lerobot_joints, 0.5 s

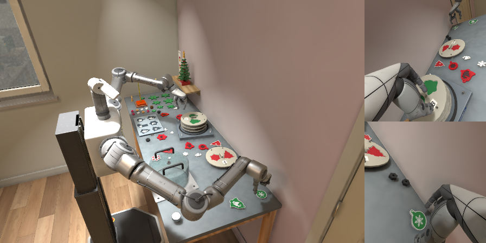R joints 47 55 -38 81 70 -59 0, 763 -381 879, -1 1 -100, 90 44 -1, 45, tips 12 9 134, 16 93 136, 7 47 80, -11 43 71. L joints 62 94 -61 120 93 -46 7, 591 381 1026, 1 1 -100, -81 59 0, 16, tips 15 -28 134, 16 -74 135, 7 -47 80, -11 -44 71. Torso joints 693. Base. Camera 108 -1081 1845, 27 81 -52, 94 -34 -3
{"right_j1.pos": 47.2, "right_j2.pos": 54.8, "right_j3.pos": -38.4, "right_j4.pos": 80.5, "right_j5.pos": 69.8, "right_j6.pos": -59.1, "right_j7.pos": -0.1, "right_grip.pos": 43, "right_thumb_x.pos": 11.8, "right_thumb_y.pos": 9.1, "right_thumb_z.pos": 133.8, "right_index_x.pos": 16.3, "right_index_y.pos": 92.6, "right_index_z.pos": 135.6, "right_middle_x.pos": 6.9, "right_middle_y.pos": 47.1, "right_middle_z.pos": 79.8, "right_ring_x.pos": -10.7, "right_ring_y.pos": 43.5, "right_ring_z.pos": 71.3, "left_j1.pos": 61.7, "left_j2.pos": 94.2, "left_j3.pos": -60.8, "left_j4.pos": 120.0, "left_j5.pos": 93.5, "left_j6.pos": -46.2, "left_j7.pos": 6.7, "left_grip.pos": 15, "left_thumb_x.pos": 14.9, "left_thumb_y.pos": -28.1, "left_thumb_z.pos": 133.9, "left_index_x.pos": 16.0, "left_index_y.pos": -73.6, "left_index_z.pos": 135.1, "left_middle_x.pos": 7.0, "left_middle_y.pos": -46.7, "left_middle_z.pos": 79.8, "left_ring_x.pos": -10.8, "left_ring_y.pos": -43.7, "left_ring_z.pos": 71.1, "t1.pos": 693.3, "forward.pos": 0.0, "left.pos": 0.0, "turn_left.pos": 0.0}

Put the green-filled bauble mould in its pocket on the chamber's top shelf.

{"right_j1.pos": 49.9, "right_j2.pos": 50.1, "right_j3.pos": -39.8, "right_j4.pos": 71.1, "right_j5.pos": 69.5, "right_j6.pos": -56.5, "right_j7.pos": -5.1, "right_grip.pos": 43, "right_thumb_x.pos": 12.1, "right_thumb_y.pos": 8.9, "right_thumb_z.pos": 133.8, "right_index_x.pos": 16.3, "right_index_y.pos": 92.8, "right_index_z.pos": 135.6, "right_middle_x.pos": 6.9, "right_middle_y.pos": 47.1, "right_middle_z.pos": 79.3, "right_ring_x.pos": -10.7, "right_ring_y.pos": 43.5, "right_ring_z.pos": 71.4, "left_j1.pos": 60.5, "left_j2.pos": 97.6, "left_j3.pos": -61.3, "left_j4.pos": 126.4, "left_j5.pos": 82.3, "left_j6.pos": -45.6, "left_j7.pos": 26.0, "left_grip.pos": 15, "left_thumb_x.pos": 15.0, "left_thumb_y.pos": -27.9, "left_thumb_z.pos": 133.9, "left_index_x.pos": 15.8, "left_index_y.pos": -73.2, "left_index_z.pos": 135.0, "left_middle_x.pos": 6.9, "left_middle_y.pos": -46.9, "left_middle_z.pos": 80.1, "left_ring_x.pos": -10.8, "left_ring_y.pos": -43.5, "left_ring_z.pos": 70.5, "t1.pos": 693.3, "forward.pos": -0.1, "left.pos": 0.0, "turn_left.pos": 0.0}
